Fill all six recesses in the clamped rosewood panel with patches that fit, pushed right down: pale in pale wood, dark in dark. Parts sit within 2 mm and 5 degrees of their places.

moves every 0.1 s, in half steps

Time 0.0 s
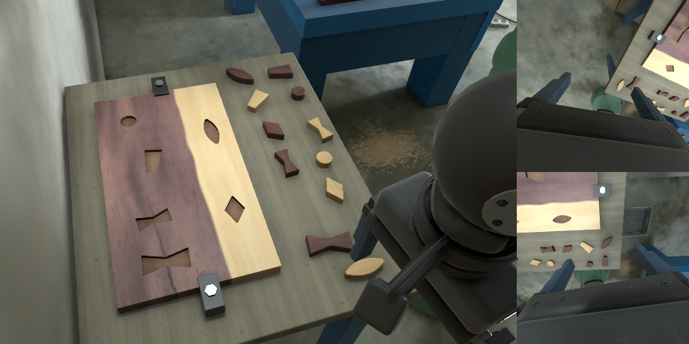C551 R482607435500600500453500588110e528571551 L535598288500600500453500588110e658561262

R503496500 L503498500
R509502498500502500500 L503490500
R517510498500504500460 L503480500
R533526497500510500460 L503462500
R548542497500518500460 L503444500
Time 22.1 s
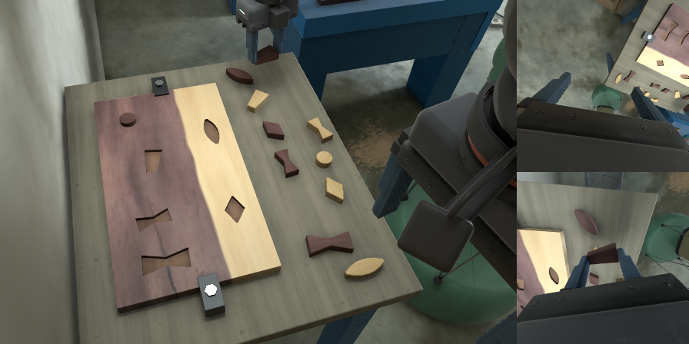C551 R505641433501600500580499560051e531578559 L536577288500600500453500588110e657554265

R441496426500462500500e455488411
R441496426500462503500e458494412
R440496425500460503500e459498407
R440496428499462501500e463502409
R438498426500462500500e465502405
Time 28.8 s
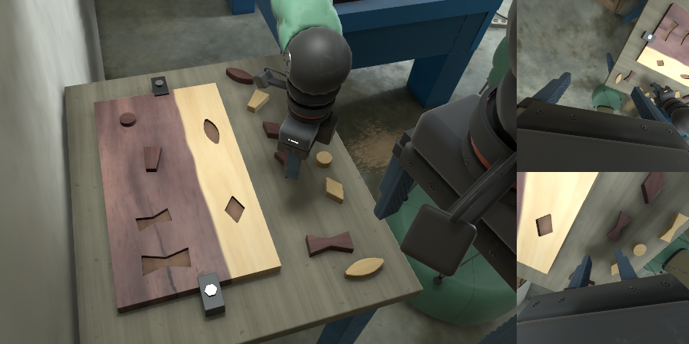C551 R521647369500600500541500591043e513572494 L536577287500600500453500588110e657553265

R591508490500520500500
R578512491499516499500
R555512496499512499500
R534508499
R517502501500504500500
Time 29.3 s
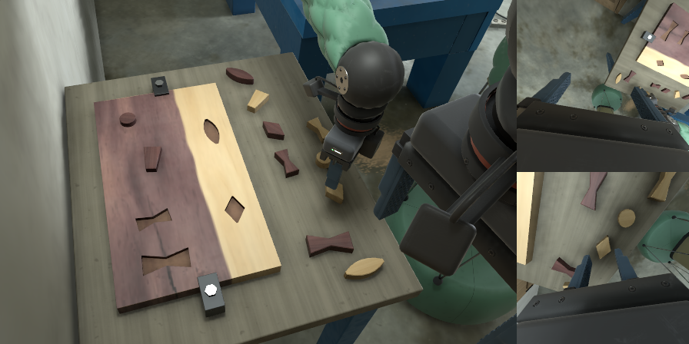C551 R539650366499600500552501585043e513572488 L536577287500600500453500588110e657553265

hold
hold
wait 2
R501506501
R501516501
R500530503
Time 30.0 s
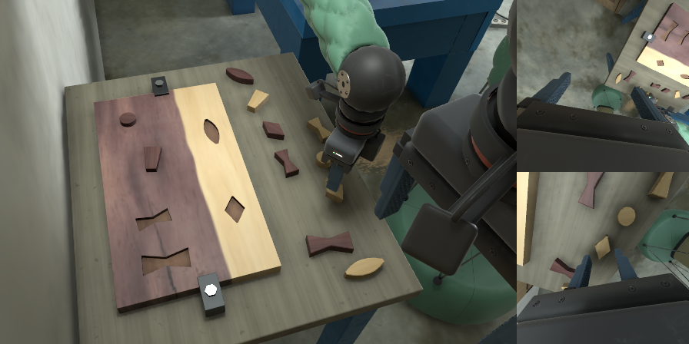C551 R540652366499600500553500585043e513573487 L536577287500600500453500588110e657553265

R500538503500500497500e496522487
R500536503e496524487
R501524501
R503514503
R501508504
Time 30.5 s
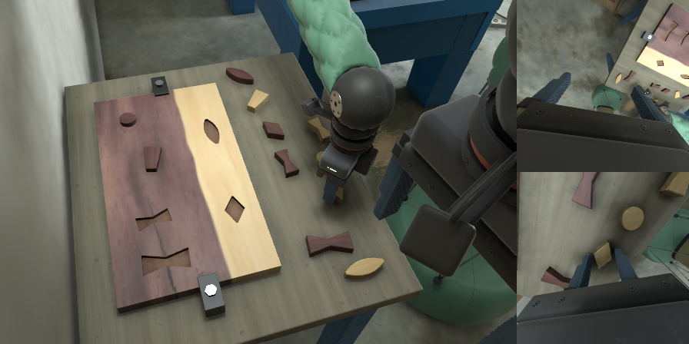C551 R539660366501600500553499585043e512577486 L536577287500600500453500588110e657553265

hold
hold
R501496501499500501475
hold
hold
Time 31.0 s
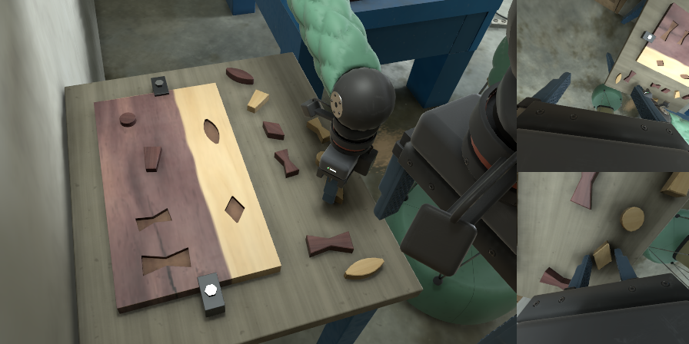C551 R539661366500600500553500585032e512577487 L536577287500600500453500588110e657553265

hold
hold
hold
R501486501500500500490
R501470501
R500444503500504500500
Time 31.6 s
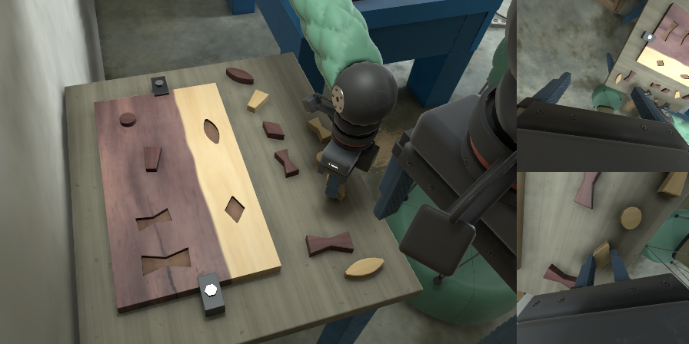C551 R539657366500600500553500585028e513576487 L536577287500600500453500588110e657553265

R494424503500510500500
R468418491500514500500
R440428481500514500500e505478490
R414456473500514500500e502492479
R397482469500516500500e499508472
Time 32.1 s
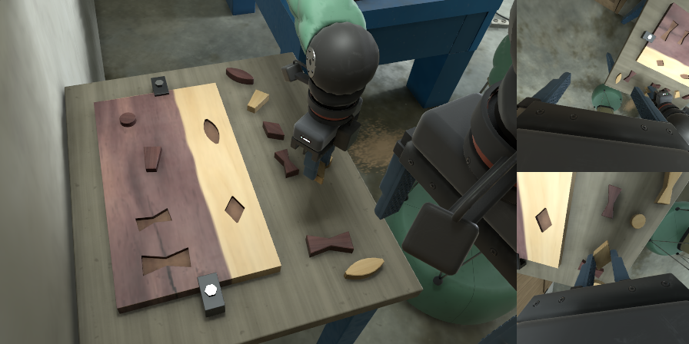C551 R525641361501600500563500577028e514568487 L536577287500600500453500588110e657553265

R391498469500516500500e496522463
R394500469499514501500e496524460
R401502471499514501500e498522456
R415502475500512503500
R437502481500510503500
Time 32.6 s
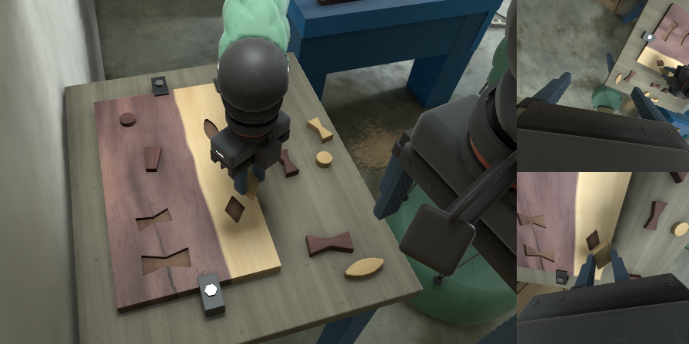C551 R499642353501600500573499569028e514571480 L536577287500600500453500588110e657553265

R460504488
R480508496499502501500
R496512501
R501510501
R501506501
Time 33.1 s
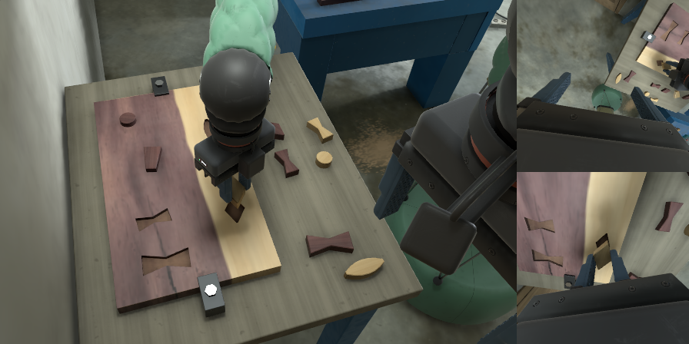C551 R495645352500600500574500567028e514574477 L536577288500600500453500588110e657553265

hold
hold
R501498504
hold
hold
hold
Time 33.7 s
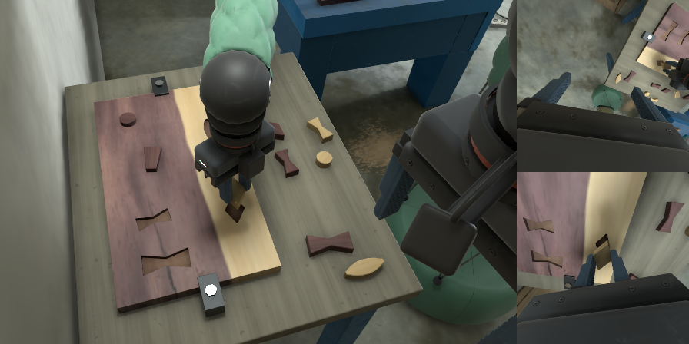C551 R495645352500600500574500567028e513574477 L536577287500600500453500588110e657553265

R501508501
R501518504
R501528504
R500530503
R500530503
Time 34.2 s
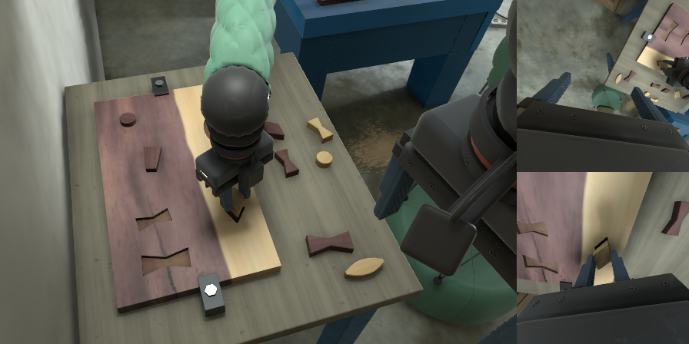C551 R495652352500600500574500567028e513577477 L536577287500600500453500588110e657553265

R501522504
R503516503
R501510501
R500508503
R500508503
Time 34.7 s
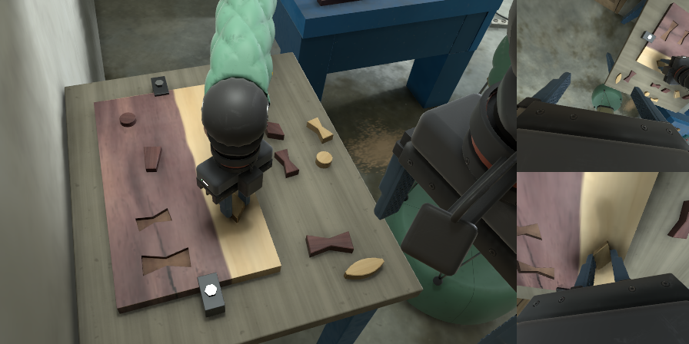C551 R495656352500600500574500567028e512579477 L536577287500600500453500588110e657553265

R500508503
R501506501
hold
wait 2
R501502504500500500511
hold
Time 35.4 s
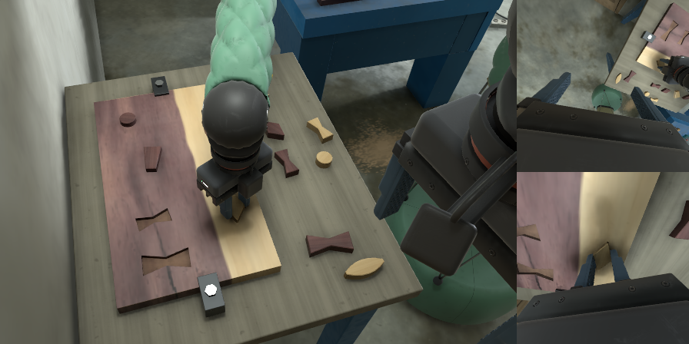C551 R495657352500600500574500567032e512580477 L536577287500600500453500588110e657553265

hold
R501498501
hold
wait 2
R501486501
R504474502499502501500e502494487
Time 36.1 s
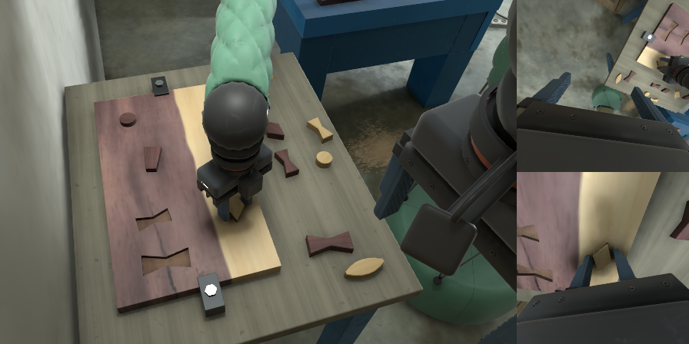C551 R495657352500600500574500567039e512580477 L536577287500600500453500588110e657553265

R513458499499510501500e505480487
R527448494500518500540e505482482
R553452484500526500540e507480475
R575470475500532500540
R585484472500534500540
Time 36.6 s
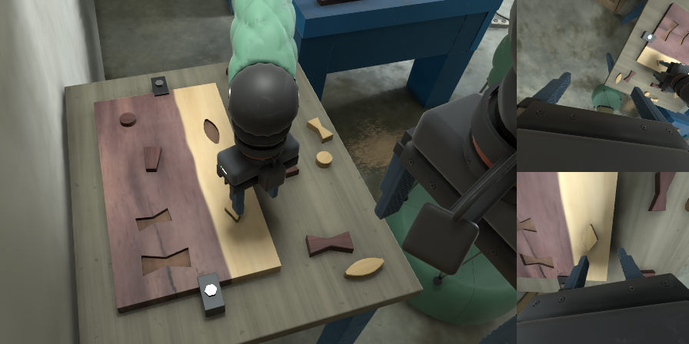C551 R505647349499600500585501553064e514572475 L536577287500600500453500588110e657553265

R591494472500536500522
R589502473499536499500
R589504473499534499500
R576508477501530499500
R565510482501524499500
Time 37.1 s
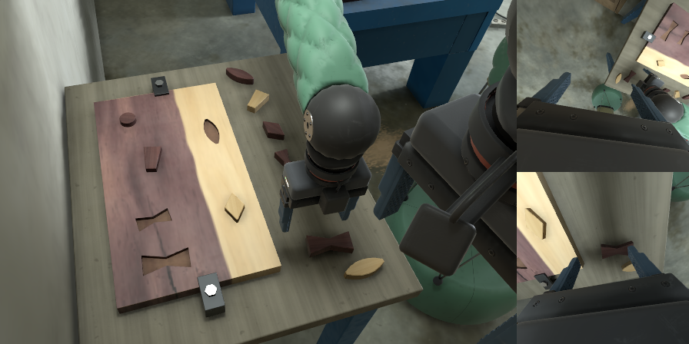C551 R528648341500600500597500523086e516569465 L536577288500600500453500588110e657553265

R543510488500518500500e506504468
R529506493499512499500
R514500498
hold
hold
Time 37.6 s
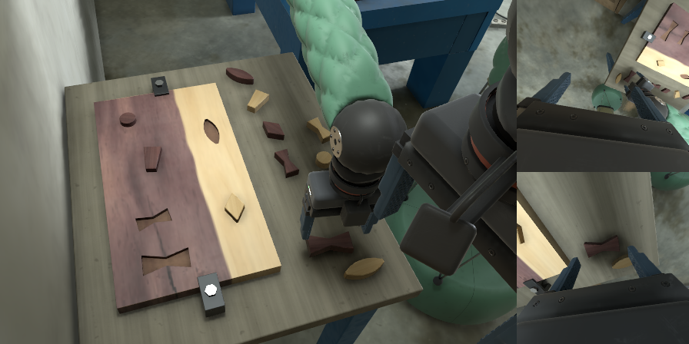C551 R535650339500600500599500514086e517568462 L536577288500600500453500588110e657553265

R500498503
hold
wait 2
R500504503
R500514503500500503500
R500530503
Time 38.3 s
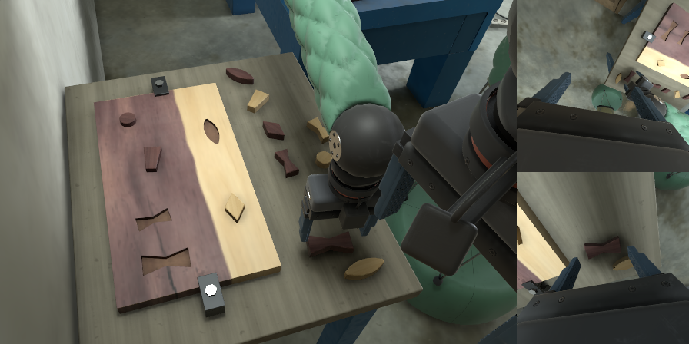C551 R535653339499600500599501514086e517569461 L536577287500600500453500588110e657553265

R501538504
R500536503
R501528501
R501516501
hold
